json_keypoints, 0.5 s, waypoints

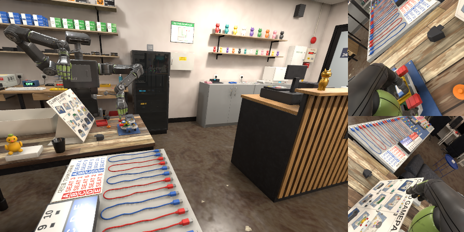R 424 -44 1106, 0 0 -100, 100 0 0, 96, tips 15 -12 123, 21 106 124, 4 106 125, -13 107 122, -28 104 102. L 531 260 822, -1 1 -100, -100 6 1, 18, tips 15 -24 125, 15 -70 125, 6 -43 74, -10 -40 66, -22 -39 60. Base. Camera 1747 137 1244, -86 40 -32, 41 91 4
{"right": {"points": [424.4, -43.9, 1226.3, 366.3, -44.1, 1106.3, 482.3, -44.2, 1106.2], "thumb": [15.0, -12.0, 123.1], "index": [21.1, 105.6, 124.2], "middle": [4.0, 106.3, 125.3], "ring": [-12.5, 106.7, 121.6], "little": [-28.1, 104.3, 102.2]}, "left": {"points": [532.1, 258.6, 941.8, 512.1, 260.9, 822.0, 549.8, 258.7, 821.7], "thumb": [15.2, -23.8, 124.7], "index": [15.1, -69.8, 125.0], "middle": [6.1, -43.2, 74.4], "ring": [-9.8, -40.3, 66.3], "little": [-21.6, -38.9, 59.8]}, "base": [0.0, 0.0, 0.000]}

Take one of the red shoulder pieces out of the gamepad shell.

{"right": {"points": [424.3, -43.9, 1226.4, 366.2, -44.0, 1106.5, 482.2, -44.1, 1106.3]}, "left": {"points": [533.6, 256.8, 934.6, 513.6, 258.0, 814.7, 551.7, 256.0, 814.4], "thumb": [14.9, -23.4, 124.6], "index": [14.9, -70.1, 125.0], "middle": [5.7, -43.4, 73.7], "ring": [-9.7, -40.0, 65.8], "little": [-21.4, -38.9, 59.9]}}
